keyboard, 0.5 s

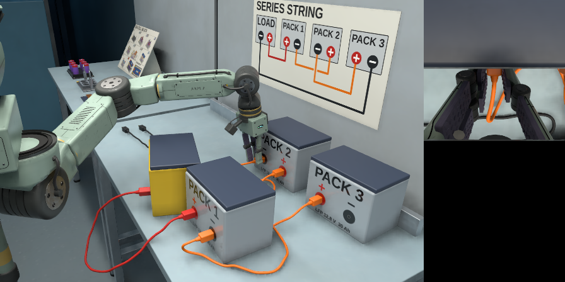R 131 512 993, 15 98 9, 49 0 -87, 17. Base. Camera 577, 0 42 91, 100 0 0

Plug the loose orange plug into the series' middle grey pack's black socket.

> z13
